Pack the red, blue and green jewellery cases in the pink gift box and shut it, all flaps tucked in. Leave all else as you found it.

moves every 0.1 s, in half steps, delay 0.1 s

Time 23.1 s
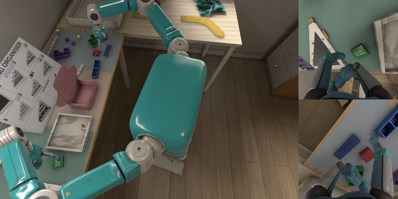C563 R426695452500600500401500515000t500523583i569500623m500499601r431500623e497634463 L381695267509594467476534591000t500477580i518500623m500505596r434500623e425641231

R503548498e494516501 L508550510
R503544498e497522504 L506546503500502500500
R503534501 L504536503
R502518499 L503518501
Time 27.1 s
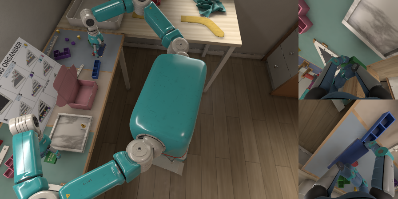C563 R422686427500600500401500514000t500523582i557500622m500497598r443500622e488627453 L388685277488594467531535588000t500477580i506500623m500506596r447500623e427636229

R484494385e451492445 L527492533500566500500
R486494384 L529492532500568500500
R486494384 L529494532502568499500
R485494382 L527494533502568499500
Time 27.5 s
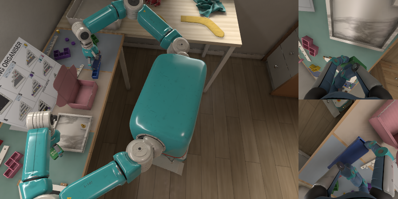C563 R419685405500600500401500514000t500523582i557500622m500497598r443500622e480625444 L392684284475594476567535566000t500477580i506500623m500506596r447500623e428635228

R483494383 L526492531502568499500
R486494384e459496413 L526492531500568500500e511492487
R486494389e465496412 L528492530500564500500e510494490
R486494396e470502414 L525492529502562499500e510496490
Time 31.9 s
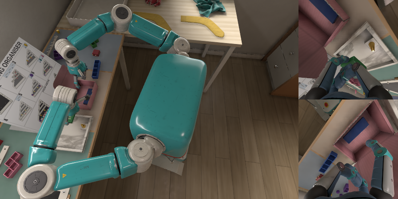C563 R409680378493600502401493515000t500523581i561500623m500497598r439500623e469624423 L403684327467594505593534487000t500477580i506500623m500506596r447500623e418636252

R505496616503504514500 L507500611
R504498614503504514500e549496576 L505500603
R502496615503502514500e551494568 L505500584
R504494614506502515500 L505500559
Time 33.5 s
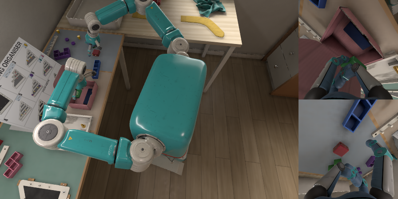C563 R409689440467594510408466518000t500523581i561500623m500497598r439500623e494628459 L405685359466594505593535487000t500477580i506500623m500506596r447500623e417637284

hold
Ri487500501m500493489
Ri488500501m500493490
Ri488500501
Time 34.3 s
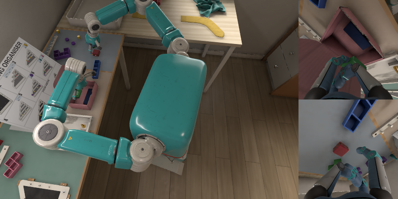C563 R409689440467594510408466518000t500523581i534500626m500496597r439500623e494628459 L405685359466594505593535487000t500477580i506500623m500506596r447500623e417637284

Ri488500498
Ri489500498
Ri491500498
R502500499 L500502500
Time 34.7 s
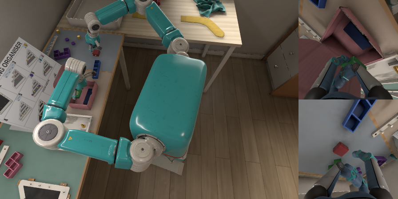C563 R409689440467594510408466518000t500523581i520500624m500496596r439500623e494628459 L405685359466594505593535487000t500477580i506500623m500506596r447500623e417637284

R502520499i497500499 L496524500
R503544498498498501500 L489548501
R503554498 L486560503500498500500
R502550499 L488564502
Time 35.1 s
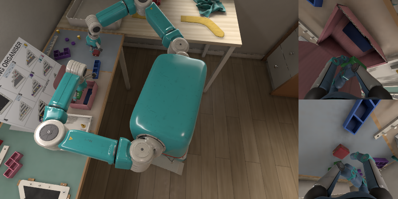C563 R409694440467594509408466517000t500523581i515500623m500496596r439500623e494631460 L403690359466594505593535487000t500477580i506500623m500506596r447500623e417640285

R502542499 L489558501
R502532499 L491552500
R502516499 L495538498
L497524499
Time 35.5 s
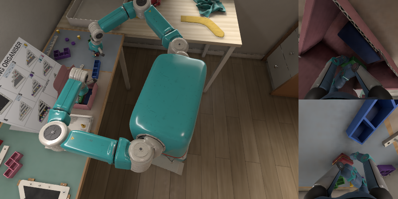C563 R409705440467594509408466517000t500523580i515500623m500496596r439500623e492636461 L400705360466594504593534488000t500477580i506500623m500506596r447500623e416648286

R502498499 L500510500
L500500500
hold
R502496499
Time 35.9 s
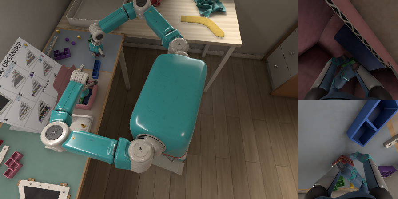C563 R409705440467594509408466517000t500524580i515500623m500496596r439500623e492636461 L400707360466594504593534488000t500477580i506500622m500506596r447500623e416649286

Li507500500r496500500
Lt500500504r493500500
Lr490500499
Li505500500r490500499
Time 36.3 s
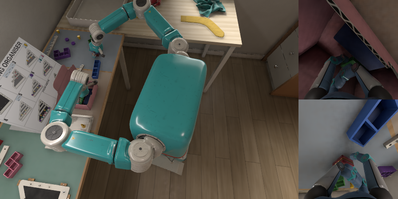C563 R409705440467594509408466517000t500523580i515500623m500496596r439500623e492636461 L400707360466594504593534488000t500477580i509500622m500506596r445500623e416649286

Li501500500
Lt500500505i499500501r499500499
Li498500501r506500500
Li497500501r508500500
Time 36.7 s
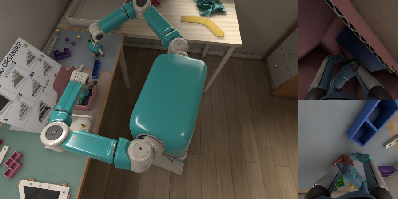C563 R409705440467594509408466517000t500524580i515500623m500496596r439500623e492636461 L400707360466594504593534488000t500477580i511500622m500506596r438500622e416649286

Li497500501r506500501
Lm500506490r502500501
Li499500500
Li501500499
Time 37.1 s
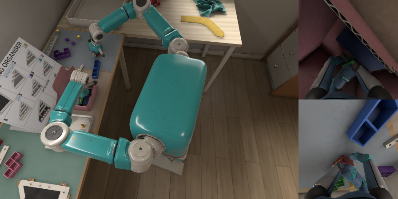C563 R409705440467594509408466517000t500524580i515500623m500496596r439500623e492636461 L400707360466594504593535488000t500477579i509500623m500506595r444500623e416649286

Li505500500
Ri493500500r508500500 Li507500500
Rr510500501 Li503500500
Ri492500499r509500500 Lr501500499
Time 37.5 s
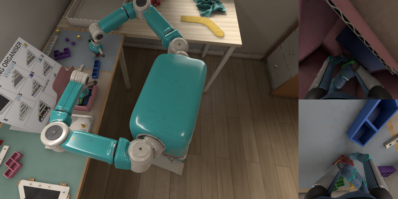C563 R409705440467594509408466517000t500524580i513500623m500495596r442500624e492636461 L400707360466594504593534488000t500477580i512500622m500506596r444500623e416649286

Ri492500497r508500499 Li498500500
Rr505500499 Li497500500
Li496500500
Ri496500499r503500500 Li496500500r499500500
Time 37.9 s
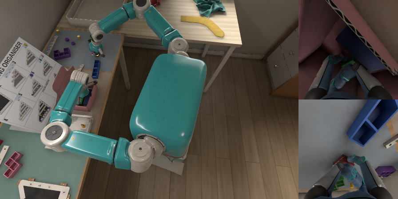C563 R409705440467594509408466517000t500524580i506500622m500496596r450500623e492636461 L400707360466594504593534488000t500477580i511500622m500506596r445500623e416649286

Ri495500498r505500500
Rt500500504i493500497r506500500
Ri493500496r508500500 Li501500500
Ri492500495r509500500 Li504500501r500500501
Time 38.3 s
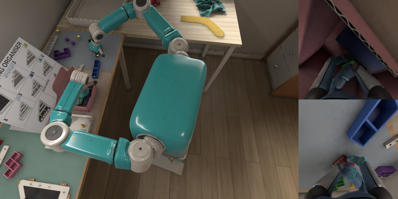C563 R409705440467594509408466517000t500524580i504500622m500496597r450500623e492636461 L400707360466594504593534488000t500477580i507500622m500506596r444500623e416649286

Rr511500500 Li507500501
Li507500500
Li507500500
L502496499i503500500
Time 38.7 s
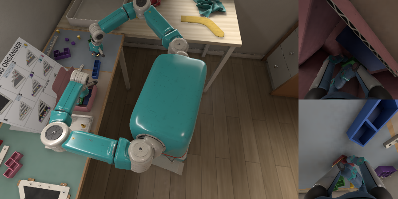C563 R409705440467594509408466517000t500524580i504500621m500496597r451500623e492636461 L400707360466594504593534488000t500477580i513500622m500506596r444500623e416649286

L500494496i498500501
L501494493t500500504i496500500
Li496500500
Lt500500505i498500500
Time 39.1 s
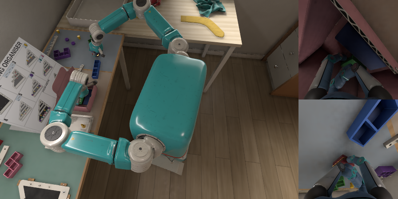C563 R409705440467594509408466517000t500524580i504500621m500496597r451500623e492636461 L400707359466594504593534488000t500477580i513500623m500506596r444500623e416649285

hold
L500496496
L500496491
L500496488
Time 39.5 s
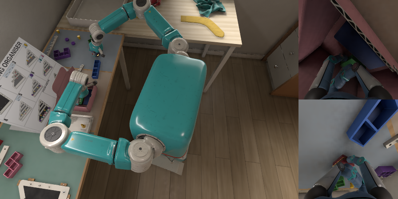C563 R409705440467594509408466517000t500524580i504500622m500496596r451500623e492636461 L399707358466594504593534488000t500476580i512500623m500506596r444500623e415649284

L500496488
L501498493
L501498497
hold
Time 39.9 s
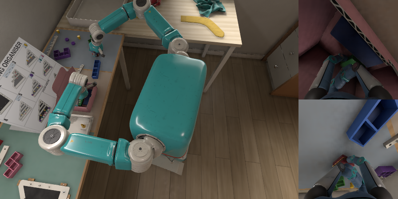C563 R409705440467594509408466517000t500524580i504500622m500496597r451500623e492636461 L399707357466594504593534488000t500476580i512500623m500506595r444500624e415649282

hold
hold
R502470499 L503472501
R501440497 L505444502
R501420490 L512418500
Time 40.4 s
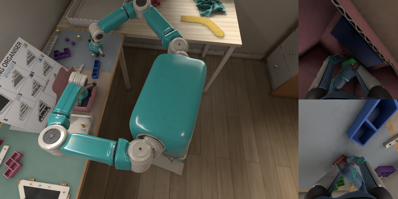C563 R409701440467594509408466517000t500524580i504500622m500496597r451500623e493634461 L399703357466594504593535488000t500476579i511500623m500506595r444500624e415646282

R501418477 L519402496502498499500
R497436445 L521396479505488493500
R496460411500498500500e472470465 L519402460512478484500
R494478391 L514424439518464474500
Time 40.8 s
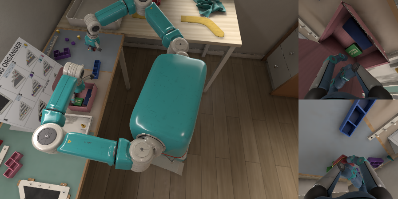C563 R409688434467594509408466517000t500524580i504500622m500496597r451500623e493629458 L403686355467594505594533492000t500476580i511500623m500506595r444500624e416637280

R494486387500498500500 L509448426523454467500
R495492384500498500500 L506462421524452466500
R495490384500496500500e453488439 L505466419524452466500
R495490384e452486430 L507466418524450466500
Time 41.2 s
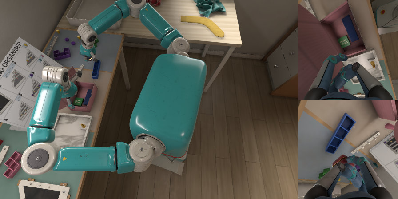C563 R407685406467594508407466515000t500524580i504500622m500496597r451500623e481624445 L405672338489598515595507529000t500476579i511500623m500506595r444500624e417635257

R494490387500498500500e455490427 L497466421523452467500
R495492384e457494423 L463472438518464474500
R494492387501498502500e461494418 L429480459512478484500
R494492391 L428488481507490492500
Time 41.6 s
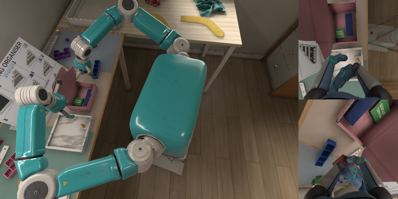C563 R406684384467594508407466514000t500524580i504500622m500496596r451500623e473623432 L403667325502596528582483554000t500476580i511500623m500506595r444500624e420636243

R495492397500496500500 L443494493
R497492417 L470496499
R499494441
R500496468
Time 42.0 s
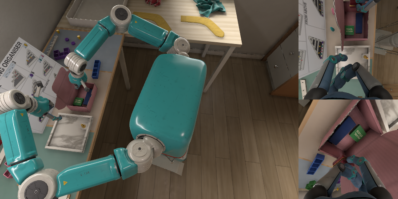C563 R405683363467594508407466512000t500524580i504500622m500496597r451500623e467623416 L390665322505595531579477557000t500476579i511500623m500506595r444500624e419638245

L503498501
L501498502
hold
R500500500 Lt500509520i512500500m500495511r519500501
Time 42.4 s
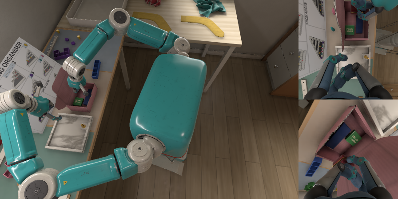C563 R405683359467594507407466512000t500524580i504500622m500496597r451500623e466623412 L390666323505595531579478557000t500476580i511500623m500506595r444500624e419638245

R495522503 Lt500535538i518500500m500468527r527500499
R489548504 Lt500545540m500468525r524500499
R486562503e489534497 Lt500542531m500474514
R488562502499500503500e488534495 Lt500526512m500486505
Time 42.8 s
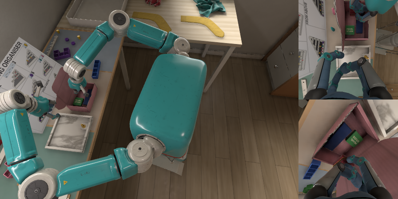C563 R403688359467594507407466512000t500524580i504500622m500496597r451500623e465627412 L390666323504595531579478557002t500500610i525500623m500484619r466500624e419638245

R489558501e491530496 Lt500514505
R492552502 Lt500508503m500497501
R493538499
R496526500
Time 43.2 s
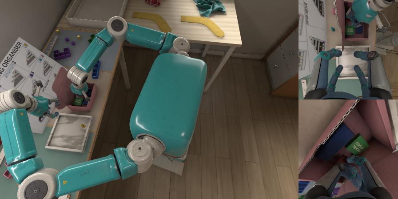C563 R400701360466594507407465512000t500524580i504500622m500496597r451500623e463633411 L390665323504595531579478557043t500528623i529500623m500471623r471500623e419637245

R498510501
hold
hold
R502498499
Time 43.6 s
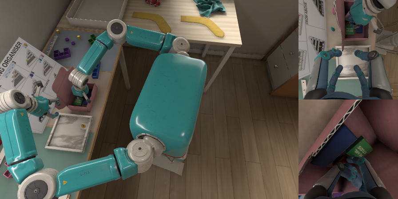C563 R400705360466594507407465512000t500524580i504500622m500496596r451500623e462636411 L390666322504595531579478557045t500529623i529500623m500471623r471500623e419637245

Ri499500499r497500500
Rr489500500
Rt500499504r487500499
Ri498500499m500493490r486500498
Ri499500500r491500498
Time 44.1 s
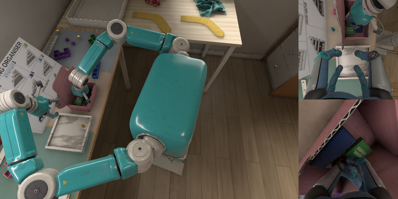C563 R400705360466594507407465512000t500523580i503500621m500495597r440500623e462636411 L390666323504595531579478557045t500529623i529500623m500471623r471500623e419637245

Rt500500504i501500500r498500499
Rt500500505r507500501
Ri501500500m500493490r511500501
Rr508500501
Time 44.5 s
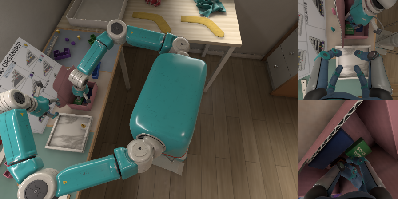C563 R400705360466594507407465512000t500524580i504500620m500495596r442500623e462636411 L390666323504595531579478557045t500529623i529500623m500471623r471500623e419637245

Rr503500501
hold
Rr499500500
Rt500500504
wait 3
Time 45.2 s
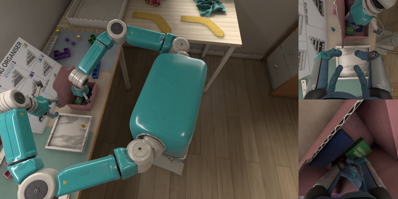C563 R400705360466594507407465512000t500523580i504500621m500495597r444500623e462636411 L390666322504595531579478557045t500529623i529500623m500471623r471500623e419637245

hold
Rt500500505
R502488499
R503468498
R511446499
R525428500
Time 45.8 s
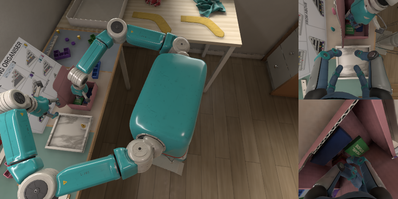C563 R401699360466594507407465512000t500523580i504500621m500495597r444500623e463633411 L390666322504595531579478557045t500529623i529500623m500471623r471500623e419637245

R539420504t500500504e520444519
R550424511t500500503
R550436516
R541450516t500500504
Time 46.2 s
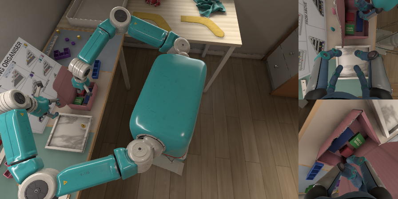C563 R410684362465594507407465512000t500523580i504500621m500495597r444500623e468621418 L390666323504595531579478557045t500529623i529500623m500471623r471500623e419638245

R528468510
R514484504t500500505
R504494500
hold
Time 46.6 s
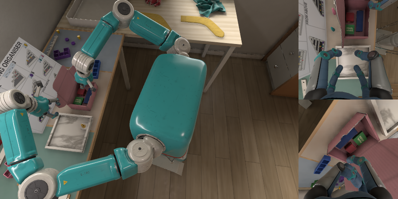C563 R413680363466594507407465512000t500524580i504500621m500495596r444500623e470619420 L390666322504595531579478557045t500529623i529500623m500471623r471500623e419638245

hold
R501494506503482501500t500479533i513500503m500516522r507500500 L495500519
R502488515505464502500t500460543m500524527r512500500 L486504537499498503500
R502486524505448502500m500521522r512500500 L484504545
R503482526506438503500m500509508r512500500e520500548 L486502537
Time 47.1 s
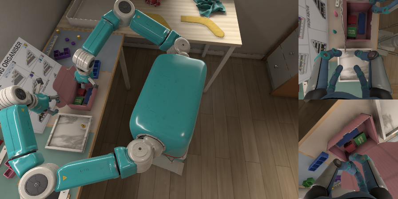C563 R413678366464593501407464489006t500496617i514500623m500515622r453500623e472619426 L388667329503595530579479558045t500529623i529500623m500471623r471500623e417638251

R503480526509432504500i502500500r512500500e521504550 L493500520
R504480528509430504500r512500500e518514549 L499498507
R504482528509432504500r512500500e518514545
R502482529509432504500r512500500
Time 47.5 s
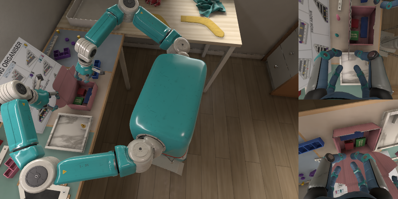C563 R414675372464592489426464443019t500484623i516500623m500516623r467500623e476621436 L386667332503595530579479558045t500529623i529500623m500471623r471500623e417638254

R501480527509430504500r512500500
R502480529509430504500r513500500
R502480529509430504500t500502499i497500499m500497499r502500499
R501480527509430504500t500506497i492500496m500492496r505500497
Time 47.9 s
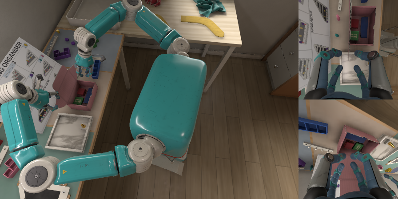C563 R414671377469592479460467415019t500484623i516500623m500516623r478500624e479624442 L386667332503595530579479558045t500529623i529500623m500471623r471500623e417638254

R501480527509430504500t500500501i501500500m500501500r505500500e506514515
R501482527509430504500t500498501i502500501m500502501e502510508
R501480527509430504500i504500502m500504502
R501480527509430504500
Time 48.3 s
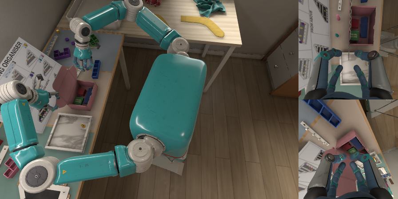C563 R414667384481594471515473405018t500484623i515500623m500515623r483500623e479628445 L386667332503595530579479558045t500529623i529500623m500471623r471500623e417638254

R496482525509430504500
R484484525507434505500
R453494522506452503500
R421504514504470503500
